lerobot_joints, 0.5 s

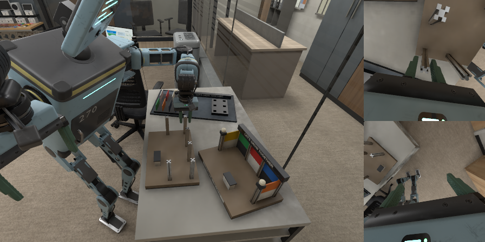R joints 160 67 -94 110 -60 116 -130, 378 -353 394, 0 1 -100, 0 -100 -1, 110. L joints 110 52 -86 121 85 -90 9, 429 217 110, 0 -1 -100, -87 -50 0, 32. Torso joints 396. Base. Camera 710 -450 699, -32 71 -63, 91 41 1
{"right_j1.pos": 159.8, "right_j2.pos": 66.6, "right_j3.pos": -93.5, "right_j4.pos": 110.4, "right_j5.pos": -59.9, "right_j6.pos": 115.7, "right_j7.pos": -129.6, "right_grip.pos": 100, "left_j1.pos": 109.5, "left_j2.pos": 52.0, "left_j3.pos": -85.8, "left_j4.pos": 121.5, "left_j5.pos": 84.7, "left_j6.pos": -90.3, "left_j7.pos": 9.1, "left_grip.pos": 29, "t1.pos": 396.2, "forward.pos": 0.0, "left.pos": 0.0, "turn_left.pos": 0.0}

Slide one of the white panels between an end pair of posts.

{"right_j1.pos": 159.7, "right_j2.pos": 66.7, "right_j3.pos": -93.6, "right_j4.pos": 110.5, "right_j5.pos": -60.0, "right_j6.pos": 115.6, "right_j7.pos": -129.6, "right_grip.pos": 100, "left_j1.pos": 114.2, "left_j2.pos": 52.0, "left_j3.pos": -83.9, "left_j4.pos": 121.7, "left_j5.pos": 90.1, "left_j6.pos": -93.5, "left_j7.pos": 9.4, "left_grip.pos": 29, "t1.pos": 397.0, "forward.pos": 0.1, "left.pos": -0.1, "turn_left.pos": 0.0}
